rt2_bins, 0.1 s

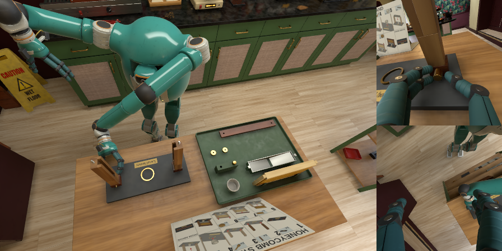R 343 -306 1207, 0 0 -100, 0 100 0, 126, tips 0 -75 146, 12 74 147, -12 74 147. L 598 -35 897, 79 54 -29, 47 -84 -27, 22, tips 0 19 145, 12 -20 146, -12 -19 147. Base. Camera 794 301 1742, -53 -5 -85, -19 98 6

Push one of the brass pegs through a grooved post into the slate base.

0 128 128 128 128 128 128 0 128 128 128 128 128 128 128 128 128 128 128 128 128 128 128 198 128 128 128 128 128 128 128 129 128 128 128 128
